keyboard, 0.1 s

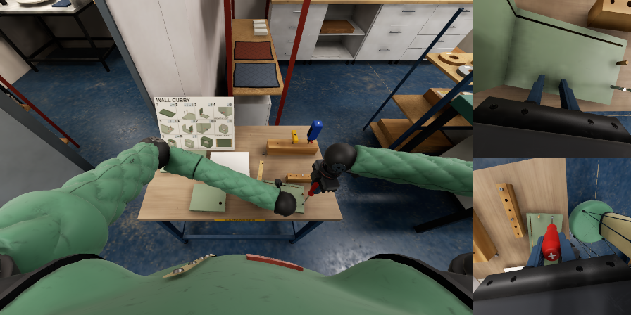R 311 657 319, 0 100 0, 8 0 -100, 27. L 184 827 322, 7 92 38, 98 0 -18, 30. Base. Head 0 54. Camera 857, 0 82 58, 100 0 0

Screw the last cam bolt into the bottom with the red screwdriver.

R> d1 q11 x27
